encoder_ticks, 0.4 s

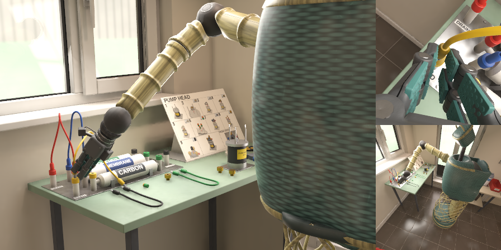R joints 108 26 43 104 43 41 -81, 857 -79 876, 64 10 -76, 17 -99 1, 13. Torso joints 691. Base. Camera -200 1024 1316, 49 -85 -19, -87 -50 -2
3278,2343,2537,3227,2537,2512,1130,13,691,0,0,2048

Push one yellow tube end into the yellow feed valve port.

3272,2342,2538,3223,2532,2513,1132,0,691,0,0,2048
